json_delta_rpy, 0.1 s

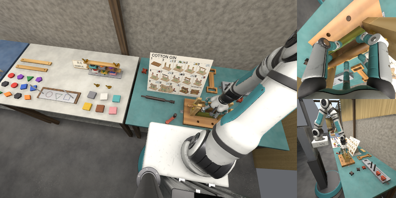R 369 -162 928, 0 1 -100, 100 1 0, 64, tips 0 -32 147, 48 -15 146, 26 36 147, -26 36 147, -50 -16 146. Base. Camera 3 195 1723, 43 7 -90, 16 -99 0

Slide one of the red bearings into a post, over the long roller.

{"arm": {"position": {"x": 0.1, "y": -0.1, "z": 18.4}}}
